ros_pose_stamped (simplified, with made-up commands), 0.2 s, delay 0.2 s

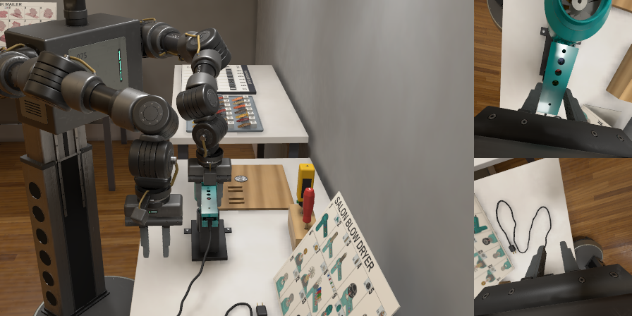R 669 -367 251, 0 0 -100, -78 -62 0, 29. L 558 -39 178, -4 4 -100, 78 63 -1, 41. Base. Camera 1314 -1043 900, -50 75 -43, 82 56 2
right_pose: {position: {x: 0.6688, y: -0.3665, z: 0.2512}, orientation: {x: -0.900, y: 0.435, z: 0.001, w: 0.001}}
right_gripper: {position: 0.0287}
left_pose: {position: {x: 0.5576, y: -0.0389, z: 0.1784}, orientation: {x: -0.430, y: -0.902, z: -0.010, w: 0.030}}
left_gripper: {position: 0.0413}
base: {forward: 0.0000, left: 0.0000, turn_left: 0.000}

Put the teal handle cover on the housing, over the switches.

right_pose: {position: {x: 0.6691, y: -0.3665, z: 0.2511}, orientation: {x: -0.901, y: 0.435, z: 0.001, w: 0.000}}
left_pose: {position: {x: 0.5562, y: -0.0359, z: 0.1693}, orientation: {x: -0.432, y: -0.901, z: -0.008, w: 0.025}}
left_gripper: {position: 0.0355}
